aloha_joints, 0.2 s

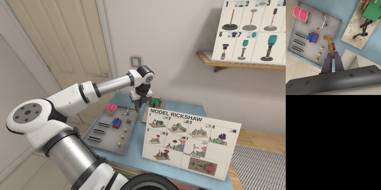R joints -72 107 77 120 80 96 -82, 658 101 221, 10 17 -98, 55 -83 -9, 9. Torso joints 662. Base. Head 9 38. Camera 255 13 626, 78 12 -62, 16 -99 0
[-1.262, 1.859, 1.349, 2.089, 1.402, 1.674, -1.425, 0.08, 0.662, 0.000, 0.000, 0.000, 0.156, 0.663]

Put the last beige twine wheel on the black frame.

[-1.163, 1.838, 1.342, 2.040, 1.367, 1.661, -1.317, 0.00, 0.662, 0.000, 0.000, 0.000, 0.155, 0.663]
